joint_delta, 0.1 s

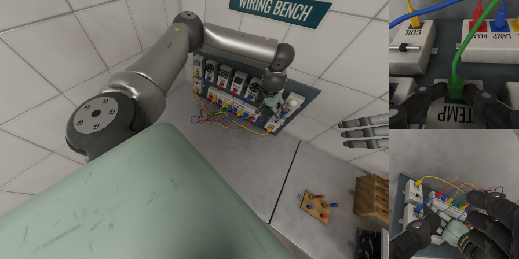R joints 131 40 -108 109 -58 37 22, 502 -73 1299, 5 44 -89, -87 46 18, 27, tips 0 -23 145, 23 21 146, 0 21 146, -23 21 146. L joints 96 36 -102 96 -66 -21 63, 669 174 1082, 49 0 -87, -8 100 -5, 12, tips 0 17 143, 23 -77 145, 0 -13 146, -23 -78 145. Torso joints 856. Base. Camera 98 53 1569, 35 42 -84, 77 -64 0

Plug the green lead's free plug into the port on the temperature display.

R500501500501500500500499t500500500i500500500m500500500r500500500 L500500501502499499502499t500500499i500501500m500500500r500501500 B500500500
